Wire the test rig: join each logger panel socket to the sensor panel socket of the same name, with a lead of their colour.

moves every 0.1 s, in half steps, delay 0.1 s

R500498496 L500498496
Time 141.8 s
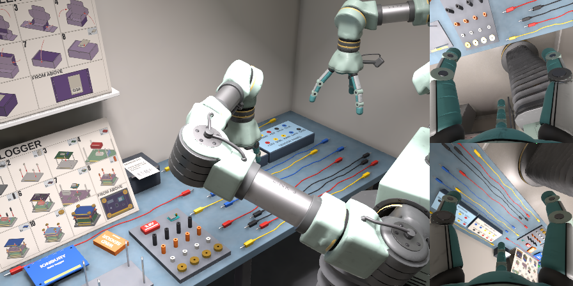C529 R593645578500600500443500418142t500418647i571541647m429541647e662580563 L517660502500600500557500582142t500582647i571459647m429459647e496608435

B503503500
B511509500
R498496496 B522518500
B533528500
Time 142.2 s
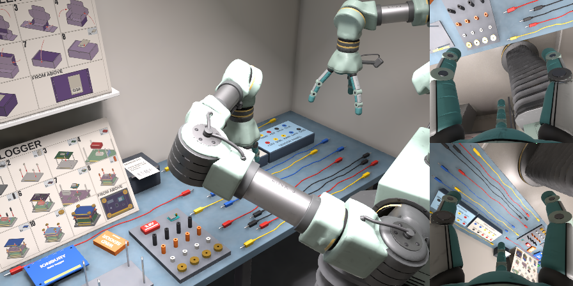C529 R591645577499600500443499418142t500418647i571541647m429541647e659580562 L515660501499600499557501582142t500582647i571459647m429459647e494608434

B542535500
B548540500
B550542500
L507496500 B548541500
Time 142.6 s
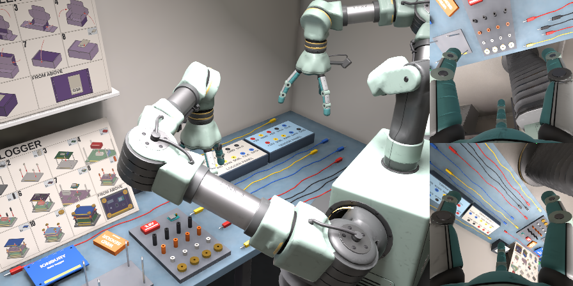C529 R566645575500600500443500418142t500418647i571541647m429541647e638580561 L490661499500600500557500582142t500582647i571459647m429459647e474608432

B544538500
B538532500
B530525500
B519516500
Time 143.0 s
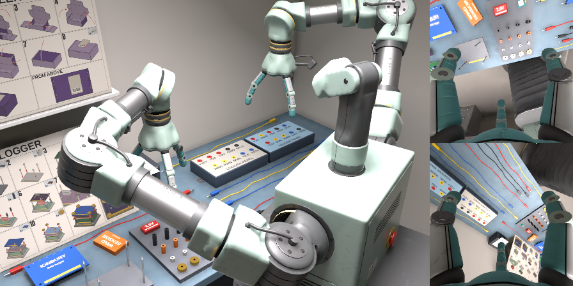C529 R544645573500600500443500418142t500418647i571541647m429541647e616580558 L468661497500600500557500582142t500582647i571459647m429459647e450608430

hold
hold
hold
hold
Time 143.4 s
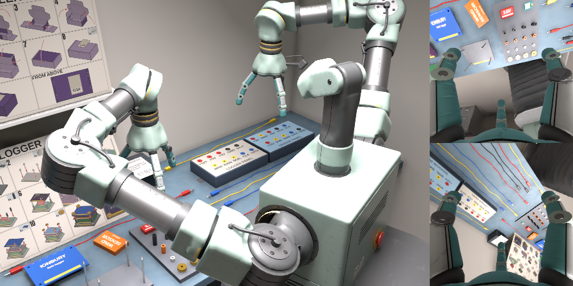C529 R540645572500600500443500418142t500418647i571541647m429541647e610580558 L464660496500600500557500582142t500582647i571459647m429459647e443608430

hold
hold
hold
hold
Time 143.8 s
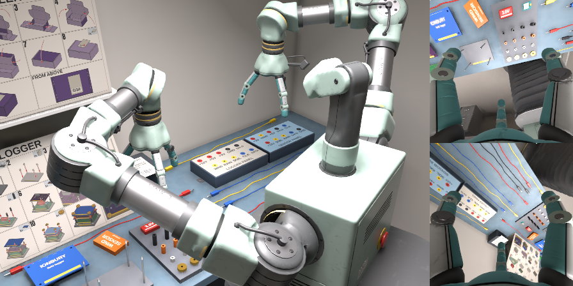C529 R540645573500600500443500418142t500418647i571541647m429541647e609580558 L464661497500600499557500582142t500582647i571459647m429459647e444608430

hold
hold
hold
hold
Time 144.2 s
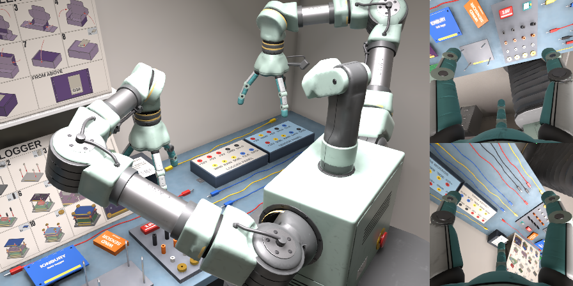C529 R540645573500600500443500418142t500418647i571541647m429541647e609580558 L465660497500600499557501582142t500582647i571459647m429459647e444608430

R535512505493500512500t500505500i496498500m504498500 L481500474512494481500t500495500i495503500m505503500
R571524514484502523500t500512500i490494500m510494500 L467500451523488460500t500488500i489506500m511506500
R597536522473502535500i490494500m510494500 L455502432532480445500t500488500i490506500m510506500
R595538526470502540500t500510499i491495499m509495499 L459504430535478440500t500490500i491505500m509505500
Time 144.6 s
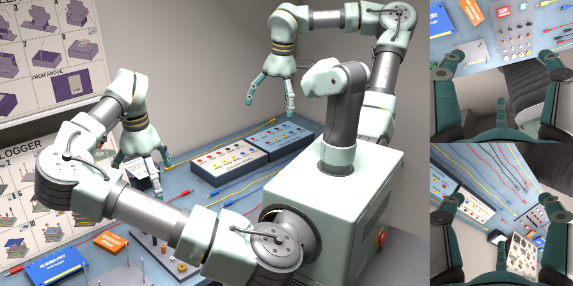C529 R547648575492599494443490419132t500426647i564537647m436537647e617586560 L461661493514599507553486584131t500574647i564463647m436463647e440612423

R572540524464500543500t500507500i491495500m509495500 L458508431536476438500t500493500i491506500m509506500
R545542519456496544500t500506500i490495500m510495500 L459510434540474435500t500495500i490506500m510506500
R517544511453492546500t500505500i490494500m510494500e542626519 L456512438540470435500t500495500i490506500m510506500
R490548496452486550500t500506500i490494500m510494500e526596511 L459510441541464434500t500494500i490505500m510505500
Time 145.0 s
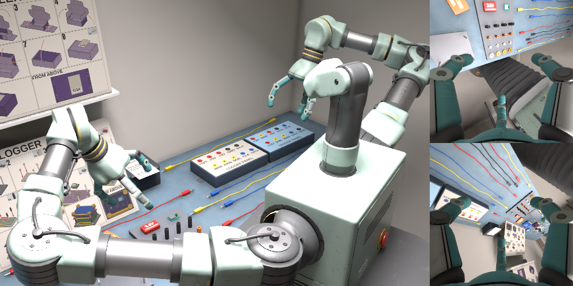C529 R558655578466590471450457425109t500435647i553531647m447531647e639614564 L455662482545583533528451583108t500565647i553470647m447470647e434631398

R468552483453486556500t500507500i490494500m510494500 L462508443544460433500t500493500i490505500m510505500
R446554473456494562500t500508500i490494500m510494500 L468506449545454431500t500492500i490506500m510506500
R428554476457508565500t500508500i490494500m510494500 L469504459544448429500t500492500i490506500m510506500
R404552487460526565500t500508500i490494500m510494500 L467502477537442429500t500491500i490506500m510506500
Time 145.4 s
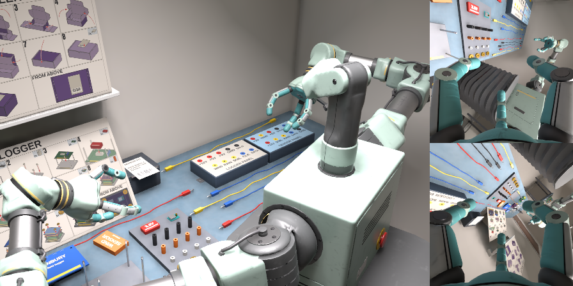C529 R551663575442561447476424439086t500444647i542524647m458524647e643627566 L449662474560547564484428568086t500557647i542476647m458476647e439650375

R383550498462538561500t500509500i490494500m510494500 L465504492532436430500t500491500i490506500m510506500
R362548502467542550500t500509500i489494500m511494500 L460508511522432434500t500492500i489506500m511506500
R349544496470540540500t500512500i489494500m511494500 L458512521516432437500t500489500i489506500m511506500
R342542484476534527500t500512500i489494500m511494500 L458514530510436443500t500488500i489506500m511506500
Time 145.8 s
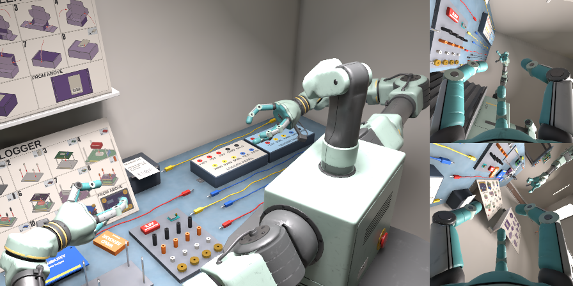C529 R529671575416524452496408461061t500454647i530517647m470517647e640637569 L442662474542511590434436538061t500546647i530483647m470483647e448661359

R342542470481532519500t500512500i495497500m505497500 L458516533507438448500t500488500i490506500m510506500
R350548461486532508500t500512500i495497500m505497500 L460514534505440451500t500487500i495503500m505503500
R363554455494536499500t500512500 L462510531504442453500t500487500i496503500m504503500
R386560460499538490500t500508497i487493495m513493495 L463508529504444455500i498501499m502501499
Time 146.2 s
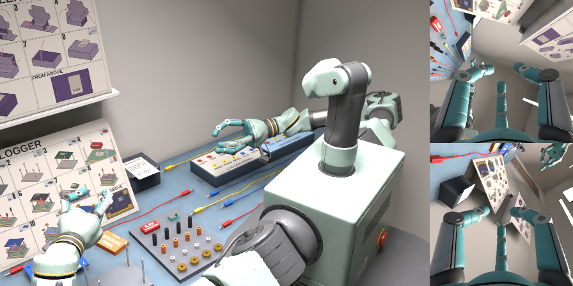C529 R502680571406511467499404471039t500469647i522513647m478513647e626653577 L434665481507500600408461507036t500531647i520488647m480488647e452665355

R405560467507540485500t500502500i499499500m501499500 L463506526504444455500t500491496i486508494m514508494
R425554477512540481500t500507498i492495497m508495497 L456512525499444457500t500497500i499500500m501500500e474488534
R437548484518540478500t500517494i483490490m517490490 L450520523491446457500t500492497i491505496m509505496
R446542492526538474500t500500501i502501501m498501501 L444530517479448461500t500485494i485509491m515509491
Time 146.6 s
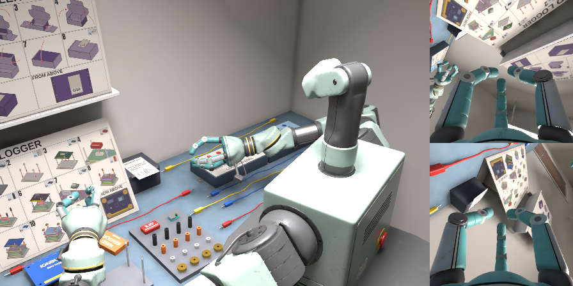C529 R485691566403520490484406470023t500477645i515509645m485509645e613665580 L425667486474501597404488475019t500522646i513492645m487492645e450664358

R451542495533534466500t500496502i508505503m492505503 L443536512470452465500t500500501i504498502m496498502
R454544495544524452500 L446534504460456470500i509495504m491495504
R456550491552512438500 L452530498453460473500
R463552491557498423500 L461522487445464475500
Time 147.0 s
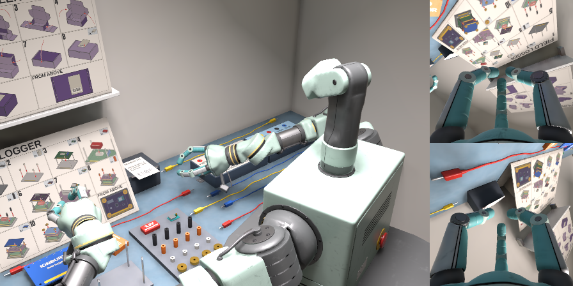C529 R476700566410540514458420457028t500477646i518511646m482511646e597666583 L415674488451525583414500449019t500519646i514492646m486492646e444659366

R470552491559488412500 L469520481441468477500
R480544497558480407500 L476516474434472478500
R487536499555474404500 L482518468428474479500
R493526503550474404500 L484516462419472478500
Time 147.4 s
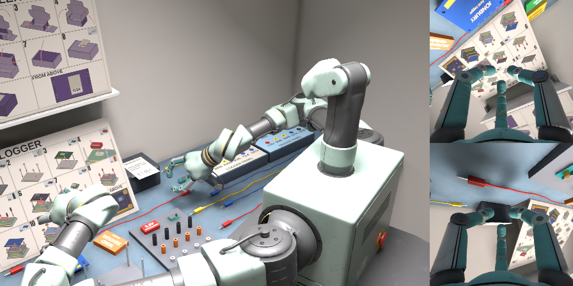C529 R471710565437573529434470432031t500477646i520512646m480512646e571656584 L408679484443558558424490436026t500521647i518490647m482490647e438648377

R497518501547474402500 L484518457413470481500
R503510499545474401500 L484516454406468484500e489404635
R508506495542474402500 L486516454404468487500e500412648
R510504495536480416500 L491510457417470493500
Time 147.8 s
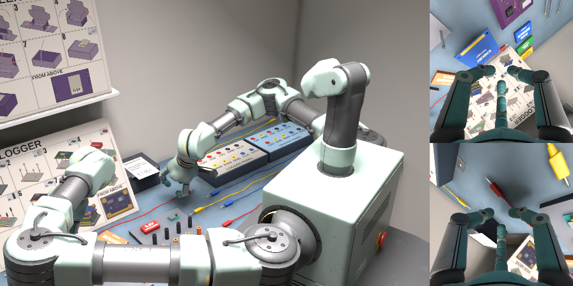C529 R472714566479587545446529421031t500477646i520512646m480512646e545643576 L405683475445583510433463435026t500521647i518490647m482490647e434633395

R511502493531484432500 L498506466431474497500
R510502495525488445500 L502504471443478500500
R508500495522488453500 L506502475451482500500
R508502498516492467500 L507500481467488500500
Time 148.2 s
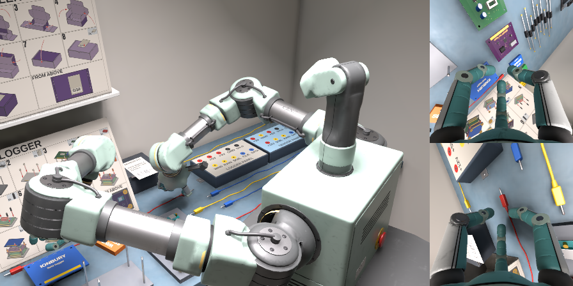C529 R474714566509579561474561425031t500477646i520512646m480512646e526637563 L404685468448579467441439446026t500521647i518490647m482490647e436622416

R508502498 L505500489
L504498493
hold
hold
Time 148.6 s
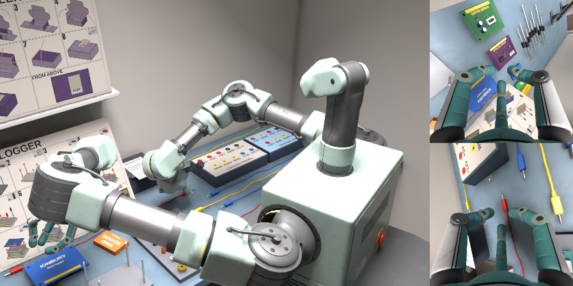C529 R475715566516574565483567428031t500477646i520512646m480512646e521638557 L404685465450575457443434451026t500521647i518490647m482490647e438620423

hold
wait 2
R503496499
R506494499 L504494500
L506494499
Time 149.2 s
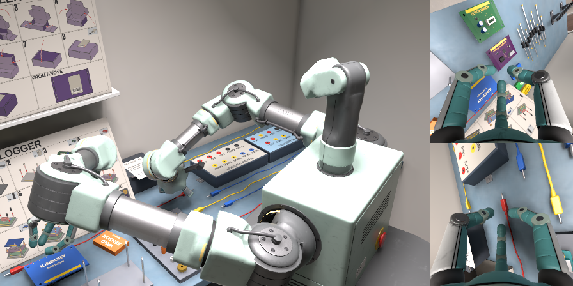C529 R475715566516574565483567428031t500477646i520512646m480512646e521638557 L405685465450575457443434451026t500521647i518490647m482490647e438620423

hold
hold
hold
R508510529500510500500
R515524556500518500500t500501500
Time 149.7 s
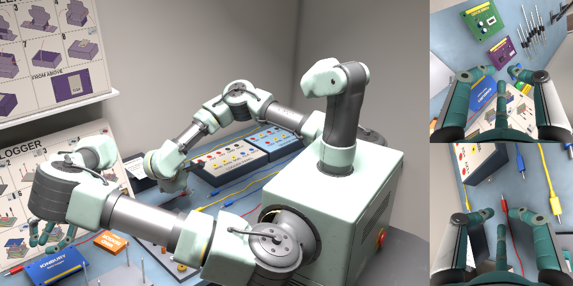C529 R475714566516574565482567428031t500477646i520512646m480512646e521637558 L405685465449575457443434451026t500521647i518490647m482490647e438619423

R516536557500518500500
R511536535
R505528510
R504518500t500504500i497498500m503498500
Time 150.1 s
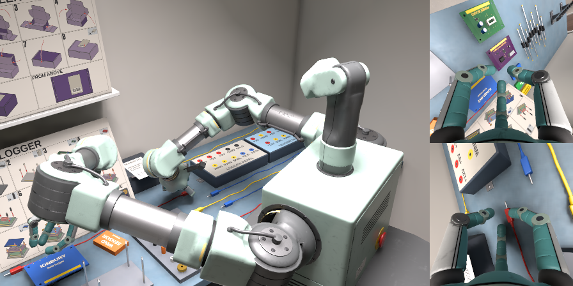C529 R477720574522575563476567429030t500477646i520512646m480512646e522642560 L405685465450575457443434451026t500521647i518490647m482490647e438619423

R502510497i496498500m504498500
R501506494t500504500
R500502496t500501500i499499500m501499500
R502502497t500504499i495497498m505497498
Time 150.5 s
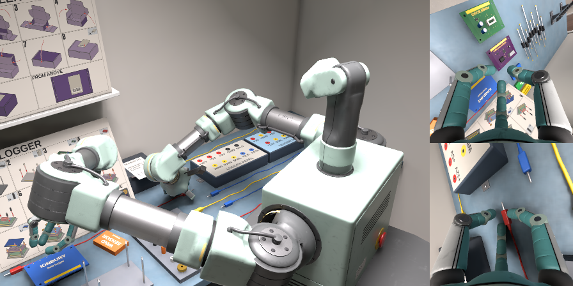C529 R477723574521574563476567429022t500481646i517510646m483510646e522645559 L405685465449575457443434451026t500521647i518490647m482490647e438619423

R501502498t500502500i498499500m502499500
R503506499t500504499i495497498m505497498
R501506498t500507497i491495495m509495495
R502508497i491495495m509495495
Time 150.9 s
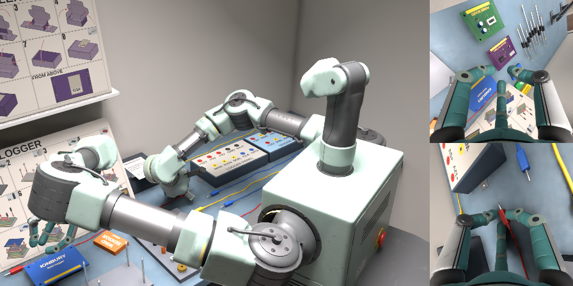C529 R477724574521574563476567429017t500484646i515508646m486508646e522645559 L405685465450575457443434451026t500521647i518490647m482490647e438619423

Rt500507496i489495494m511495494
Rt500505497i488496494m512495494
hold
R503498499m511497495
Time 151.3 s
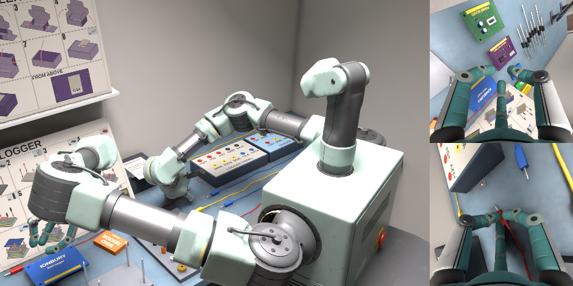C529 R477725573521574563476567430008t500490643i512503644m488504643e522646559 L405685465450575457443434451026t500521647i518490647m482490647e438619423

R503486499
R502468497
R501432494i488497494
R501404491t500501500i487497494m512497494
